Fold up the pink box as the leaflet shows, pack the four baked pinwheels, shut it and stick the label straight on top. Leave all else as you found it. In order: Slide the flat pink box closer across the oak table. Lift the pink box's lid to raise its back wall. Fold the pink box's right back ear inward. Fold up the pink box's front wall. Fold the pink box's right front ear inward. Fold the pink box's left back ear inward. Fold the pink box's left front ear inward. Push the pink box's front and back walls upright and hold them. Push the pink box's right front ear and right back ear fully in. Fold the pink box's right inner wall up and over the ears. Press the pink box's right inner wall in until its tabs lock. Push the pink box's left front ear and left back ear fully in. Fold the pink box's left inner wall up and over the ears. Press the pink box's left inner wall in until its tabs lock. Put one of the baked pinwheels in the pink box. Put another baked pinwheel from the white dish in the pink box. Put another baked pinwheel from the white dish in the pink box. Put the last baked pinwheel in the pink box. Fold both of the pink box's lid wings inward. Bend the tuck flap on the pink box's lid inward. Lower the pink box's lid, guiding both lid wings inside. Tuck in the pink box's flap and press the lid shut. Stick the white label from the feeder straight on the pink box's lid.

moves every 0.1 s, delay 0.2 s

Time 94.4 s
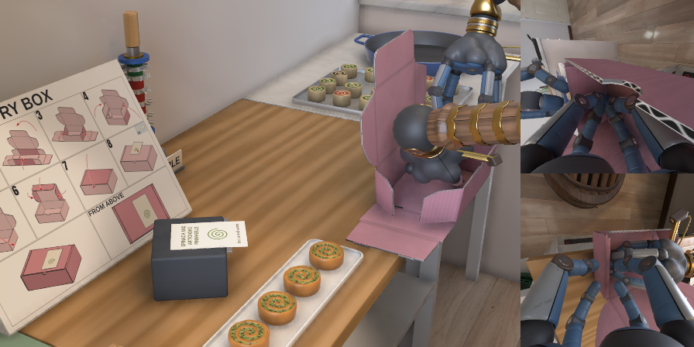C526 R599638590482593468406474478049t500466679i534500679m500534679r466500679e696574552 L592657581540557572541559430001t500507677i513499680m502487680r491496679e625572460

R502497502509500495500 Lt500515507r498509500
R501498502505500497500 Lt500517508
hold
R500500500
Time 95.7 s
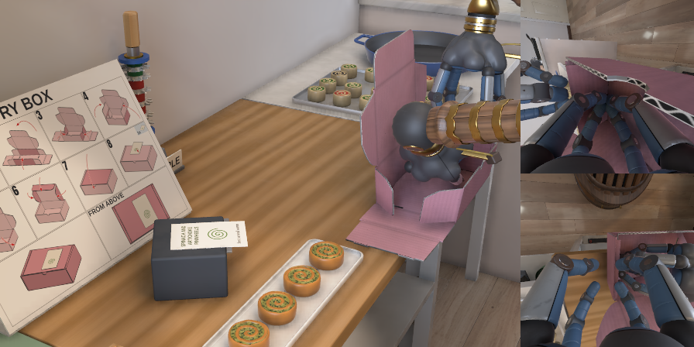C526 R600640591489598481404484477049t500465679i535500678m500534679r466500679e697574551 L592657581540557571541558430002t500509678i513499680m502487680r490497679e625572460

R502517500 L503510499
R502519501i500502502 L503508499
R502519501 L504502500499501500500
Rm499503503 L506496501t500501500r501502500
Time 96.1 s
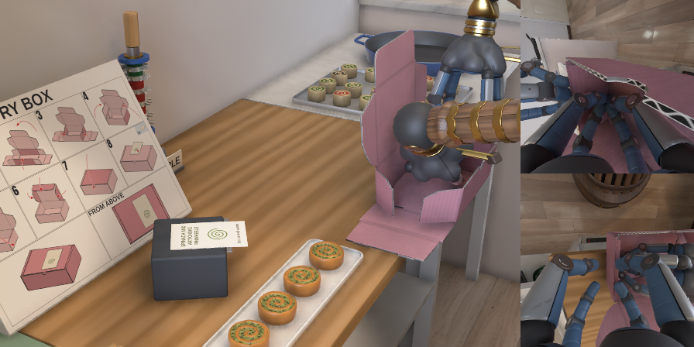C526 R600641591488597480404483477048t500465679i535499677m500533677r466500679e696574551 L592656581540557572541559430003t500509679i513499680m501487680r489498679e625572460

R503518500503501498500i498503503m498503503 L507493502500502499500t500497498r504502500
Ri498503504 L505491504t500492495i497499498r503499499
Ri498502504m497505504 L504495506t500496498i498499499m502503500
L504501507i499499500m504503500
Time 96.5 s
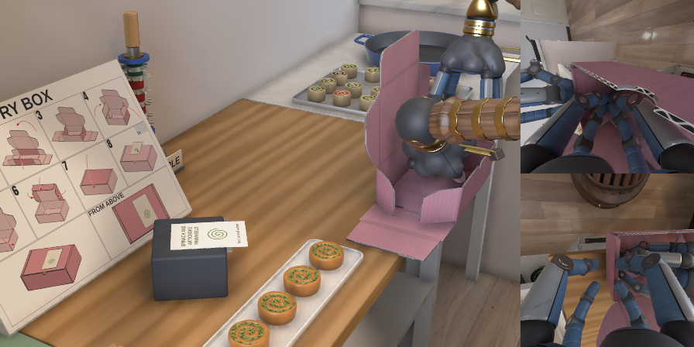C526 R600641591487597479404482477047t500465679i535502677m501532677r466500679e696574551 L594654581542558570540558429004t500513680i510501679m498489679r488501680e626573459

Ri499499500m498509508 L503505506t500497499i499499500m505504500r503499499
Ri500498498m501516511 L502507503m505504499
Rm502519512 Lt500494498i497497499m504503498r504498498
Rm503521513 Lt500492496i495496498m503500499r505498497
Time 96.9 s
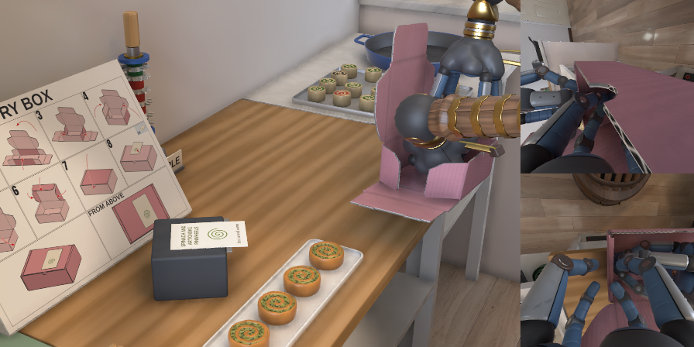C526 R599642592486597482404482477039t500465679i534501680m497524672r466500679e698574551 L594654582542557571540558429003t500513680i511502680m501491680r489501680e626572460

Rm504523513 Lt500490494i496497498m502498499
Rm505526513 Lt500489493i495498498m500499499r505500497
Rm505528513 Lt500490493i493498497m499501499r505502497
R503514497m504529513
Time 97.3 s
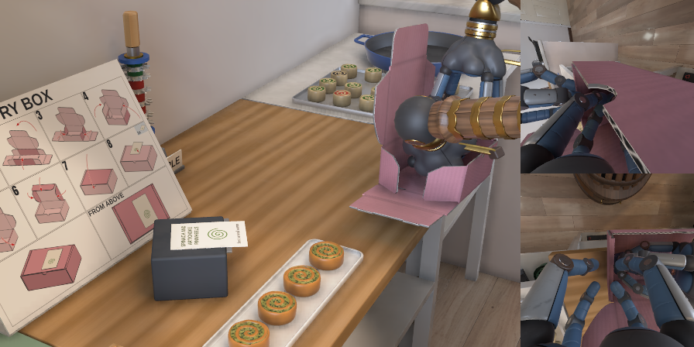C526 R599641592485597483404482477040t500465679i534500679m498525674r466500679e699574551 L594655582542557571540558429002t500510679i511499679m501488679r489498679e626572460

R502512497499499497500m504530512 L502503503t500501500i498501499m499504500r501503499
R500509497500500498500m503530511 L502503502i498502499m499506499r503504499
R499507497500500498500m501529510 L502502502t500499500i498502499m499506499r503502499
R499503497500500498500m497513504 L500500501i498500499m500505498r503500498
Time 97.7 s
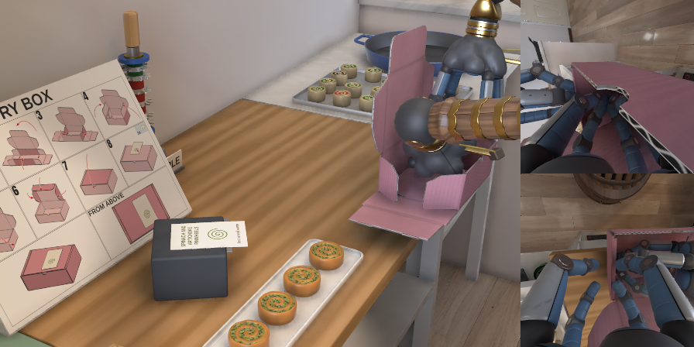C526 R599641592484597482405481477047t500465679i535500679m504532678r466500679e699574551 L594655581542557571540558429003t500512679i511500679m500489679r488500680e626572460

R499494497500500500500m501496498 L500498498i498499499m500501499
R500493497m501490496 L500498496500500501500r502499499
R500494497m501488495 L500499496m500501499
R500495498m500490496 L499500496m500501499
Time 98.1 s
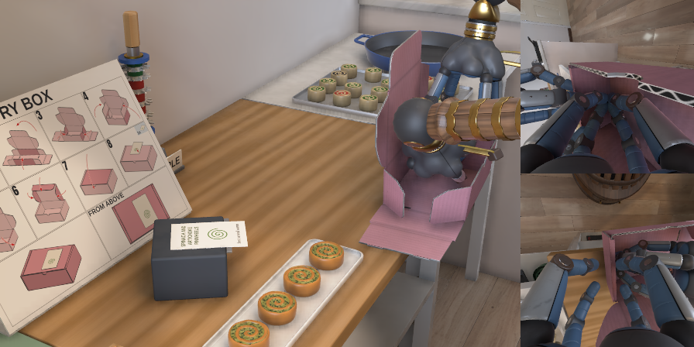C526 R599641591485597482404481478063t500465679i535500679m500548684r466500679e700574551 L594655582542557571540558429004t500513680i512501680m500489680r487501680e626573459

R500497499m499493497 L499500497
R500499499m499495498
L500500499
hold
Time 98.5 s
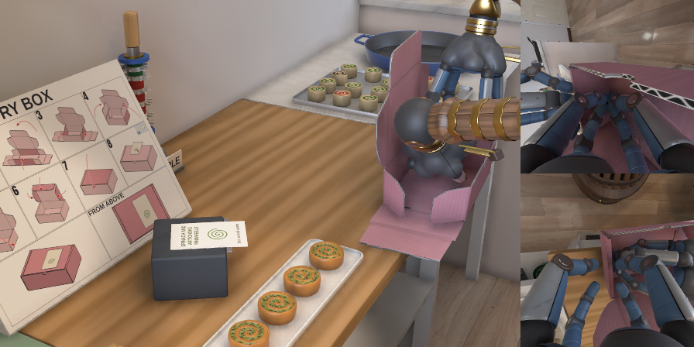C526 R599640591485597482404481478051t500465679i535500679m500536679r466500679e699574551 L593655581541557571540558429004t500512680i512500680m500488680r487500680e626572458

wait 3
R501500499
hold
hold
R500495495499499501500t500503500i497500500m500498500r503500500 L498498493499499500500
R499490491498498502500t500505500i495500500m500495500r505500500 L495496486498497501500
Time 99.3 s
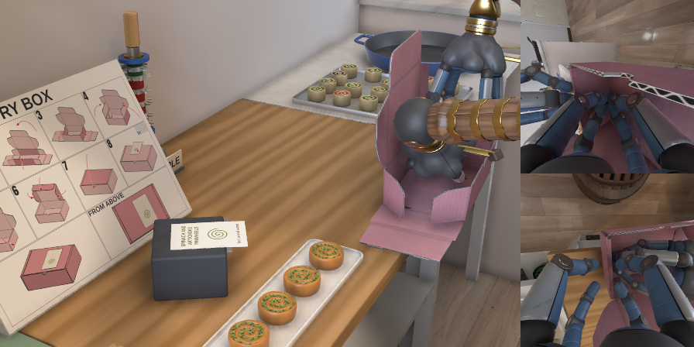C526 R599639591485597482404481478050t500465679i535500679m500535679r466500679e699574551 L593655581541558571540558429004t500512680i512500680m500488680r487500680e626572458

R498486487497498503500t500505500i495500500 L492493479498496502500
R497484485496498504500t500505500i494500500m500495500r505500500 L490491475497496502500
R496485485495497504500t500505500i494500500m500495500r505500500 L488487472495497502500
R495488486495497504500t500505500i494500500m500495500r505500500 L487482471494499503500
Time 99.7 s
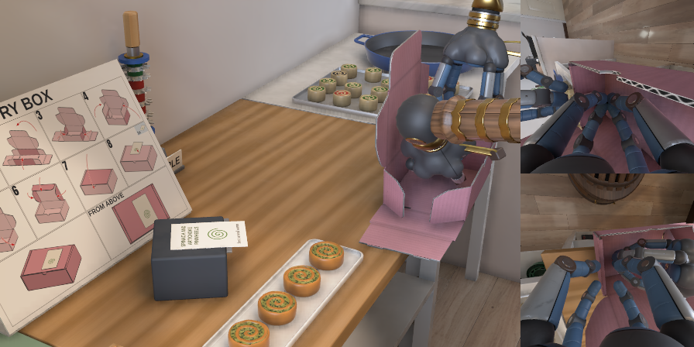C526 R597634586481596478406476476039t500471679i530500679m500530679r471500679e701574550 L590653573536561570542556429004t500512680i512500680m500488680r487500680e628574449

R495495488t500505500i494500500m500495500r505500500 L485478471494500503500
R495502489497499501500t500505500i494500500m500495500r505500500 L485477470494500503500
R495507489497499500500t500505500i494500500m500495500r505500500 L484479468493500503500e500500483
R495510490498499500500t500505500i494500500m500495500r506500500 L484481466492500504500
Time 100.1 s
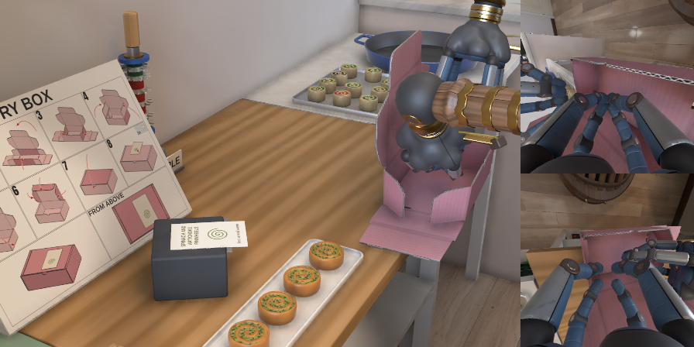C526 R595632580479594472408471475027t500477679i523500680m500524679r477500679e701574550 L583644560532569565541551424004t500512680i512500680m500488680r487500680e630574440

R494512490498499500500t500505500i493500500m500495500r506500500 L484484465492501504500
R494512490498500500500t500505500i493500499m500494500r506500500 L482487464492500504500
R495511490498500500500t500506500i493500499m500494500r506500500 L482489465492500504500
R495511491498499499500t500506499i493500499m500494499r506500499 L483491464491500504500
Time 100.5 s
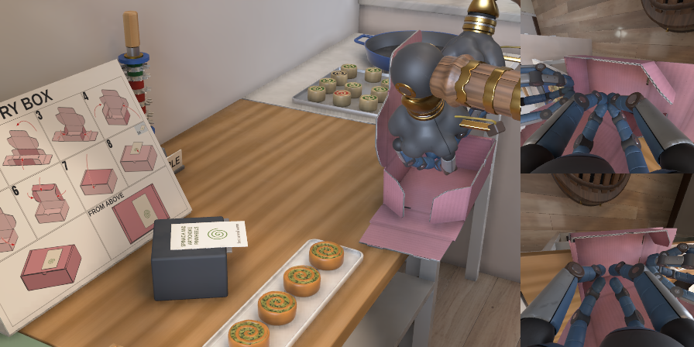C526 R592637575480592468408471475013t500485679i514500679m500517679r484500680e699574550 L574637542527579555538544418004t500512680i512500680m500488680r487500680e631574433

R494511491498499499500t500506499m500494499r507500499 L483496464490500506500
R494512490498500500500t500506499i494500499m500494499r506500499 L482500464489500507500
R495513490498500500500r506500499 L483503465489499507500
R495514490t500506499m500493499r506500499 L485503468490499507500
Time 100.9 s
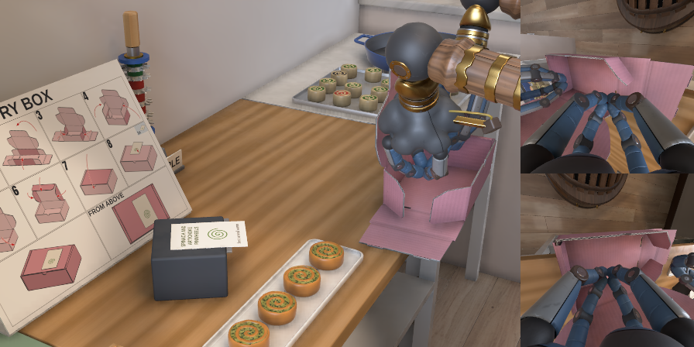C526 R589643571481592465408471475005t500489680i511501681m500513680r488500680e696574550 L566636526519589542535534413004t500512680i512500680m500488680r487500680e632573429

R494518489t500504498i494499497m500495498r505500497 L492502480493500505500
R494523488500500500500t500507496i490499495m500491495r509500495
R495522491t500507496m500491495r510500495 L500500500
R497518494
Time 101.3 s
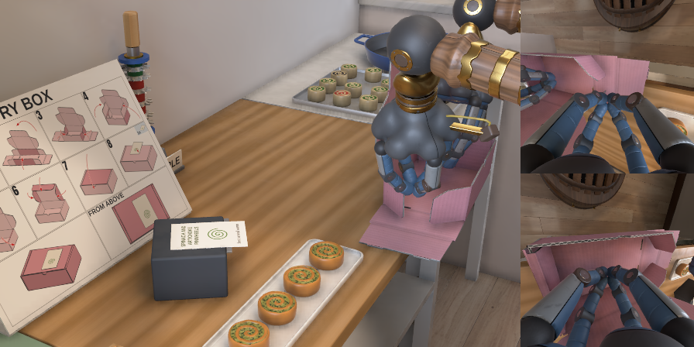C526 R586652566482591464408471475003t500489680i510501681m500512680r489500680e694574550 L562637519514593535533529410004t500512680i512500680m500488680r487500680e632573427

R499512497i491500496m500492496r509500496
R501508499
R499506501t500510495i486500492m500486493r513500492 L500500500
R496505501500501500500t500518489i474499482m500474483r526499483 L497500501500501500500
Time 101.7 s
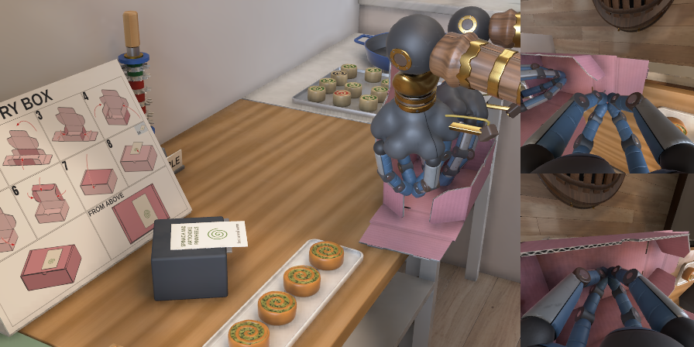C526 R585656566481591464408471475003t500490680i510501681m500513681r490501681e693574550 L562636519514593535533529410004t500512680i512500680m500488680r487500680e632573427

R493505502500502500500t500526483i462498472m500463473r536499473 L494500502500502500500
R491504503500503501500i463498472m500463473 L493500503500503500500
R491504503500503501500 L494500502500503500500
R493504502 L496499501500502500500
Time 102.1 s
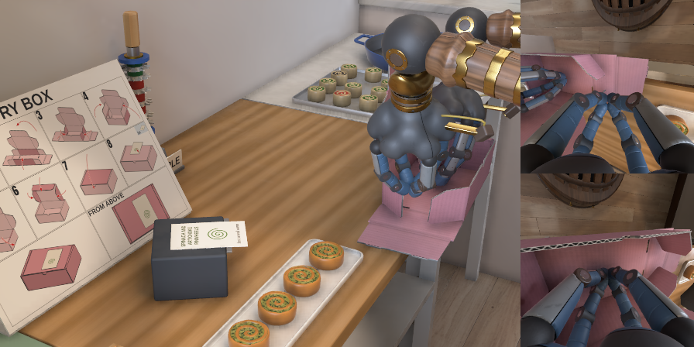C526 R582656567480591464407471478000t500492679i509502680m500512680r491502680e690574551 L560637520515593535530529409004t500512680i512500680m500488680r487500680e631573431

R497504501500501500500 L498499500
hold
hold
hold
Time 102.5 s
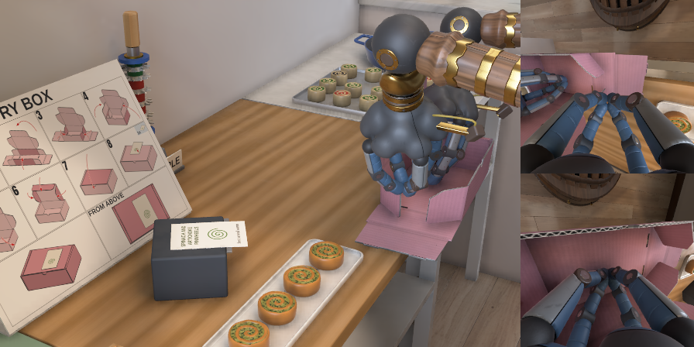C526 R581656567480591464407471479000t500492679i509502680m500512680r491502680e689574551 L558637520515593534529529409004t500512680i512500680m500488680r487500680e630574433

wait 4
R501506500 L501505498499499501500t500504499i503500499m500496499r497500499
R501508500 L501511495499498503500t500509499i509500499m500491499r491500499
R501509500 L501516492499498504500t500514500i515500500m500485500r485500500
R501510500 L501519490499497504500t500516500i518500500m500482500r483500500
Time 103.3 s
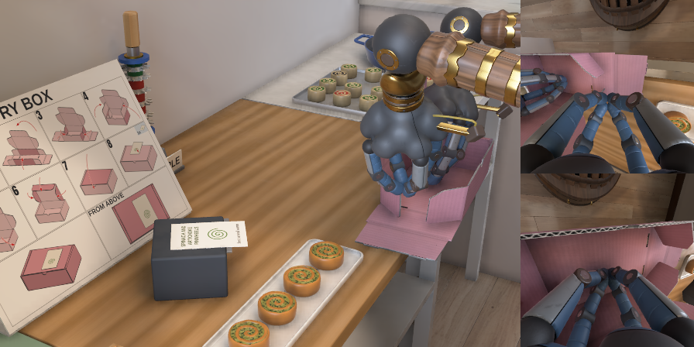C526 R581656567480591464407471479000t500493679i509502680m500512680r491502680e689574551 L559639519513593534530529409011t500516679i515500679m500485679r485500679e631573431

L501520490499497505500t500517500i518500500m500481500r482500500
L501519491499497505500t500517500i518500500m500482500r482500500e502497482
L503516498499498504500t500517500i519500500m500482500r481500500
L506511506499498503500t500517500i519500500m500482500r481500500
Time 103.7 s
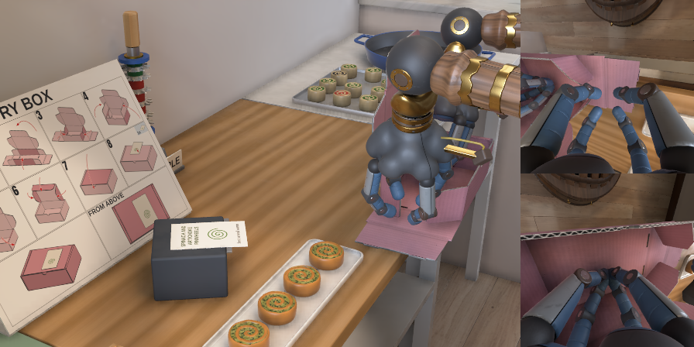C526 R581656567480591464407471479000t500493679i509502680m500512680r491502679e688574551 L559648515505594532532529410054t500537679i536500679m500464678r464500679e633572424

L510505517
L513501524
L514500528
L513500527500501501500
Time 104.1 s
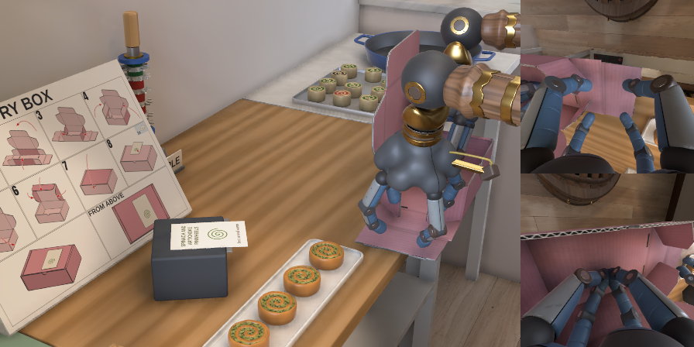C526 R581656567480591464407471479000t500493679i509502680m500512680r491502679e688574551 L562651519502595532532529410087t500554679i553500679m500447679r447500679e633572425

L509499526500504503500m501498501
L504499526501507505500
L501499527502509507500i503498501
L500500525502510508500
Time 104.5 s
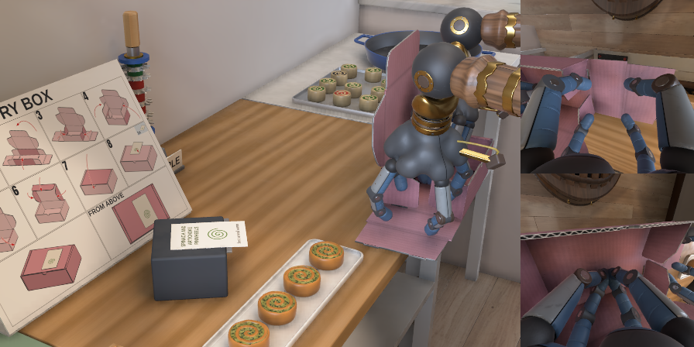C526 R581656567480591464407471479000t500493679i509502680m500512680r491502679e688574551 L566651532500595532526531409088t500554679i553501678m500447679r445500679e632573430

L501500521501509505500m501498500
L504499517500507501500i503499501m500497500
L509499508499503493500i503499500
L513498501498500486500
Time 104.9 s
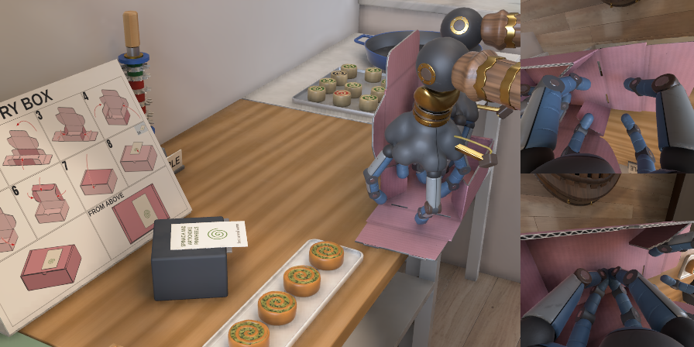C526 R581656567480591464407471479000t500493679i509502680m500512680r491502679e688574551 L567651541499594534512534407089t500554679i554500679m501445679r445500679e631574436

L515498498497499483500
L514498495497498484500
L500498481498495494500i501501500m499500500
L484499466499491505500
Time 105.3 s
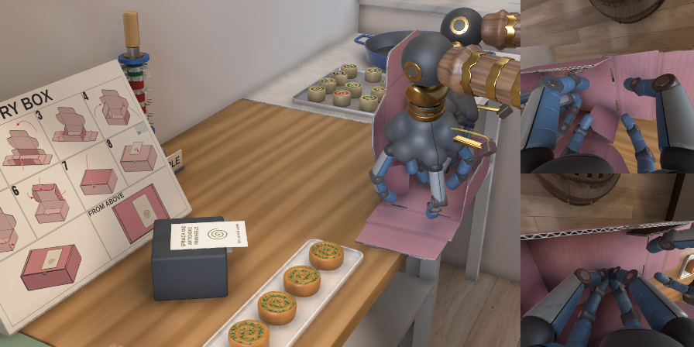C526 R581656567480591464407471479000t500493679i509502680m500512680r491502679e688574551 L573650541517593531518528406091t500554679i556499679m501444679r445500679e629574442

L478500458499490510500i500502500e506498457
L480499459499491511500m499501500
L487497469499497513500i499502500m500501500
L495495479499503515500i499500500
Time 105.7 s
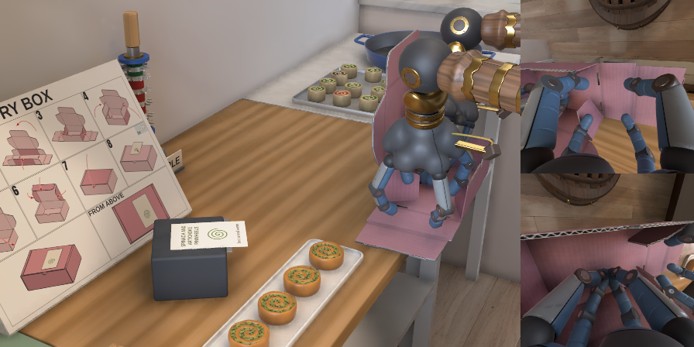C526 R581656567480591464407471479000t500493679i509502680m500512680r491502679e688574551 L565650525505595531529528409091t500554679i556500679m500444679r445500679e632573427

L501493486499507515500
L503493487498509515500
L503493487498509516500
L503493487498509516500
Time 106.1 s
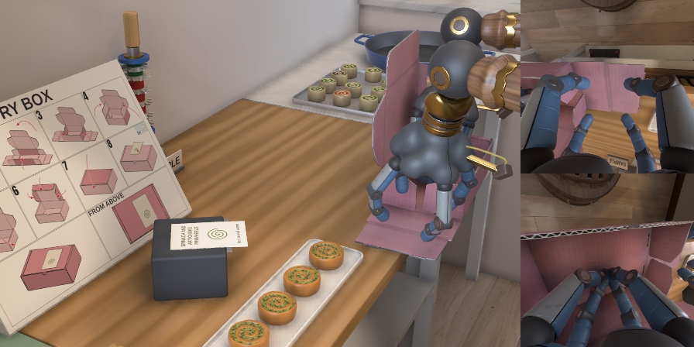C526 R581656567480591464407471479000t500493679i509503680m500512680r491502679e688574551 L563647517488595530517532407090t500554679i555500679m500445679r445500679e634570412

L503493487498509515500
L503494488498509515500
L505497488497508515500
L506499488497508515500
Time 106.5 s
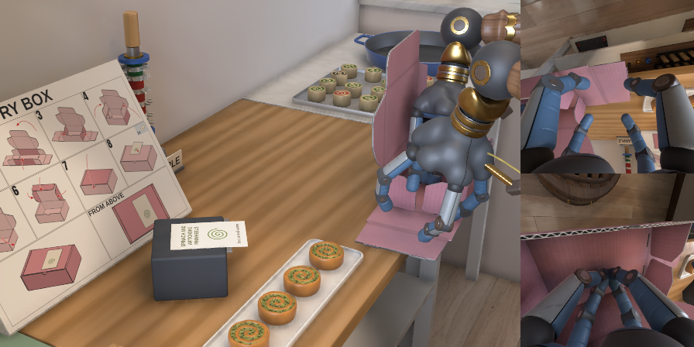C526 R581656567480591464407471479000t500493679i509502680m500512680r491502679e688574551 L564644511470591530496530405090t500554679i555500679m500445679r445500679e635565400

L508503489496509515500
L510506490496509515500
L511509490495508515500e503492486
L511512490495508515500
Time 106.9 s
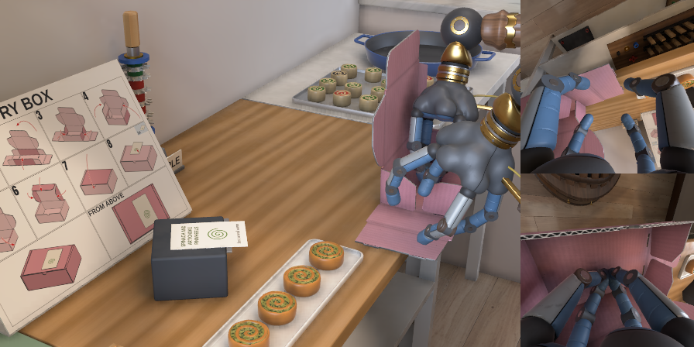C526 R581656567480591464407471479000t500493679i509503680m500512680r491502679e688574551 L566644506454584530477522405090t500554679i555500679m500445679r445500679e637561391

L509516494496507514500
L507520496497506511500
L504520500498504508500
L500519501499502505500
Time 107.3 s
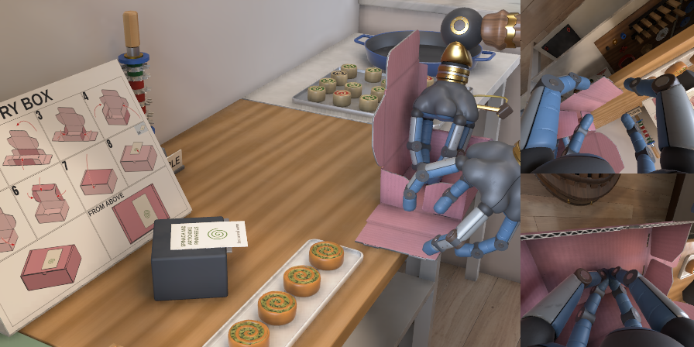C526 R581656567480591464407471479000t500493679i509503680m500512680r491502679e688574551 L570650503441574531463509407090t500554679i555500679m500445679r445500679e639560388

L499512501500501502500
hold
L500500501
hold
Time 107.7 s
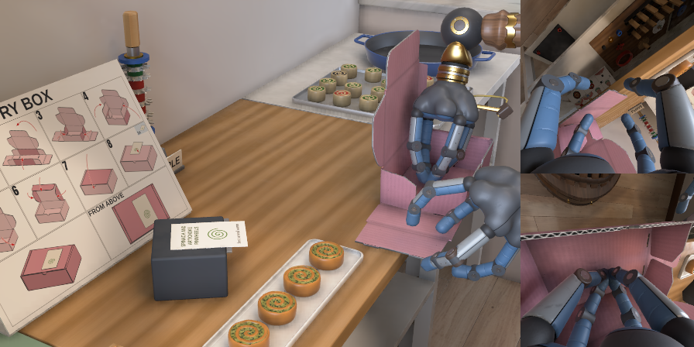C526 R581656567480591464407471479000t500493679i509503680m500512680r491502679e688574551 L570656503437571533460506409090t500554679i555500679m500445679r445500679e640561390

hold
hold
L499500501
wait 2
L499500500
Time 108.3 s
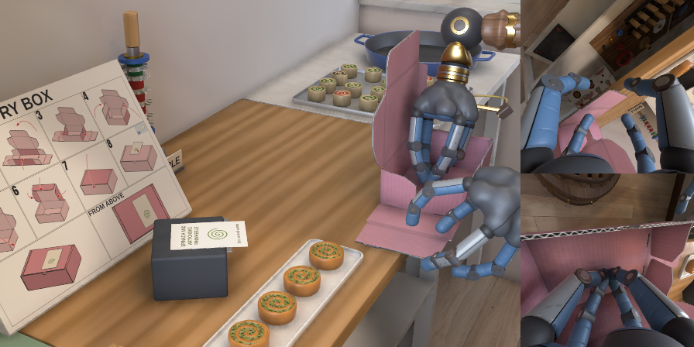C526 R581656567480591464407471479000t500493679i509503680m500512680r491502679e688574551 L570656503437571533460506409090t500554679i555500679m500445679r445500679e640561391

hold
hold
L494500504500500501500
L488500507501500502500
L482499510502500503500
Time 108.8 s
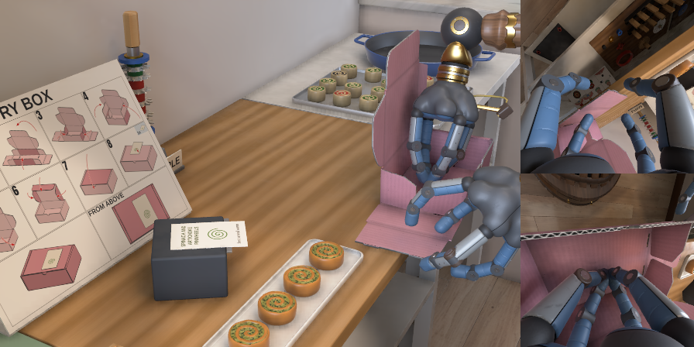C526 R581656567480591464407471479000t500493679i509503680m500512680r491502679e688574551 L570656503437571533460506409090t500554679i555500679m500445679r445500679e640561391

L480498511502500503500
L485490508502500501500
L493482502503500500500e496497492
L499474500506500498500
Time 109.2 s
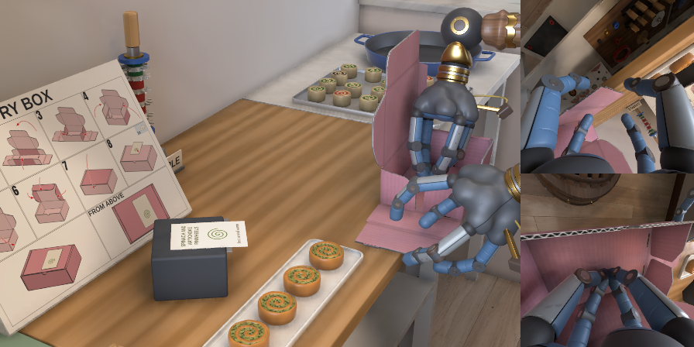C526 R581656567480591464407471479000t500493679i509503680m500512680r491502679e688574551 L562655507434567534460507409090t500554679i555500679m500445679r445500679e639563395

L501468501508500496500
L502465504510499494500i499500500
L503465508510499493500
L504469511510498491500
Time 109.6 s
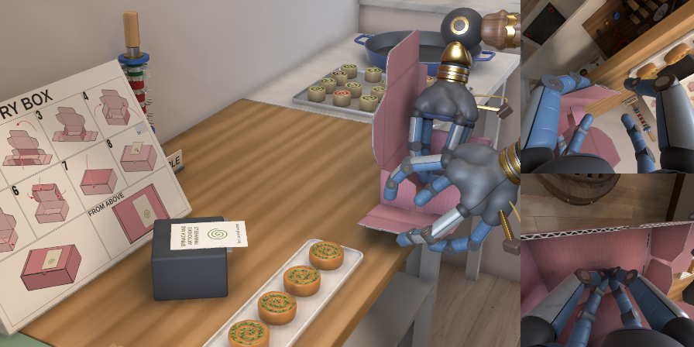C526 R581656567480591464407471479000t500493679i509502680m500512680r491502679e688574551 L561643508437567540460518410090t500554679i556500679m500445679r445500679e638559387

L505473515510497488500i498500499
L504479517509496487500i497499499e489500499
L504484518509495486500
L505488518508494485500
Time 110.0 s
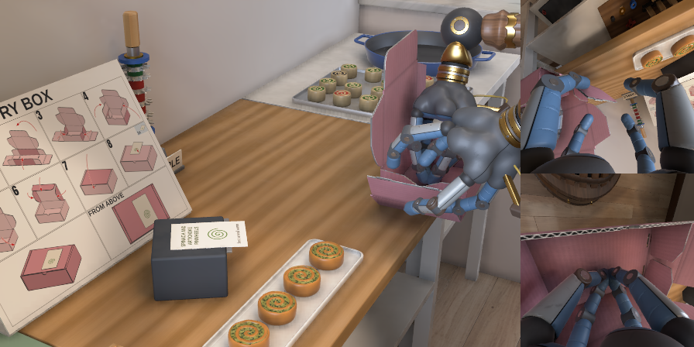C526 R581656567480591464407471479000t500493679i509503680m500512680r491502679e688574551 L564629514447570549470539413090t500554679i555501679m500445679r445500679e635558385

L506492518507493485500i498498500
L506495519507492486500
L506498518506492486500
L505500515505493488500i500498500
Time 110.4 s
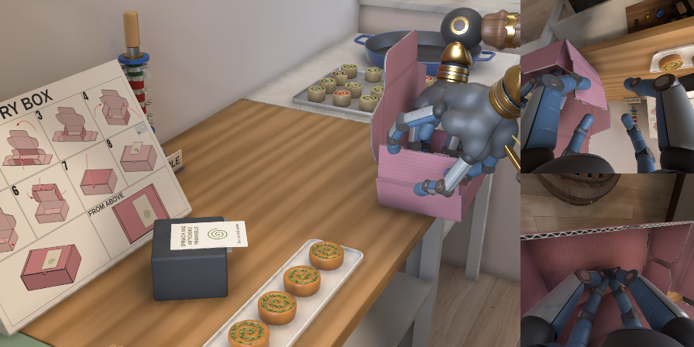C526 R581656567480591464407471479000t500493679i509503680m500512680r491502679e688574551 L567625522458574552490553416090t500554679i553501679m500445679r445500679e634561390

L503500511504494491500
L502500507502496495500i501498500
hold
Li502499501
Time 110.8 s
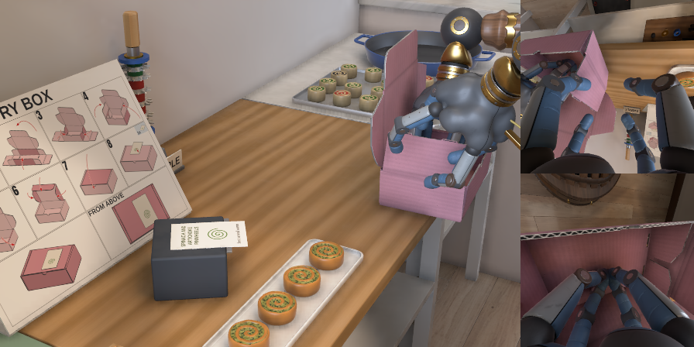C526 R581656567480591464407471479000t500493679i509503680m500512680r491502679e688574551 L568625527464576553504558419090t500554679i553500678m500445679r445500679e635563395

hold
L500500500500500499500t500497500i498500500m500503500r503500500
L499502501499500497500t500491500i492501500m500509500r509500500
L499503503497500494500t500487500i487501500m500512500r512500500
L499505504496500490500t500487500i488500500m500512500r512500500
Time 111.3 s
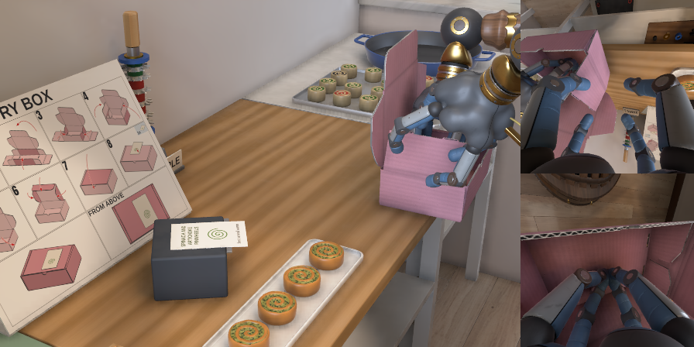C526 R581656567480591464407471479000t500493679i509503680m500512680r491502679e688574551 L569625527465577553506558419087t500552679i553499679m500446679r447500679e635564395

L498506505496500488500t500489500i488500500m500512500r512500500
L498506505495500488500t500494500i494499500m500506500r506500500
L498506505495500488500t500497500i495499500m500506500r506500500e491508524
L498505505495500487500t500497499i496499499m500504499r504500499
